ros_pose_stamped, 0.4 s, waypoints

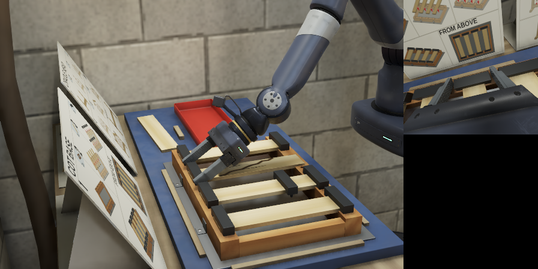R 720 108 85, 82 -10 -57, -12 -99 1, 88. Base. Camera 1081 1092 617, -33 -86 -39, -93 38 -4
pose: {position: {x: 0.7199, y: 0.1083, z: 0.0855}, orientation: {x: 0.883, y: -0.050, z: 0.465, w: 0.031}}
gripper: {position: 0.0879}
base: {forward: 0.0000, left: 0.0000, turn_left: 0.000}

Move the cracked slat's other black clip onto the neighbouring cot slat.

pose: {position: {x: 0.7197, y: 0.1085, z: 0.0855}, orientation: {x: 0.883, y: -0.050, z: 0.465, w: 0.031}}
gripper: {position: 0.0680}
